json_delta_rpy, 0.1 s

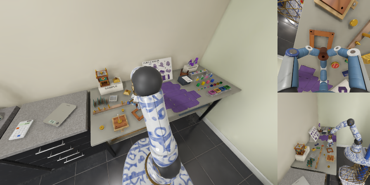R 486 9 128, 0 0 -100, 100 3 0, 21, tips 0 -20 132, 15 8 132, -16 8 132. Base. Camera 19 129 759, 68 -19 -70, -27 -96 0

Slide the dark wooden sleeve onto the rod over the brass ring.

{"arm": {"position": {"x": -6.4, "y": 21.6, "z": 10.5}, "rotation": {"roll": -0.1, "pitch": 0.0, "yaw": 0.5}, "grip": 0.04}}
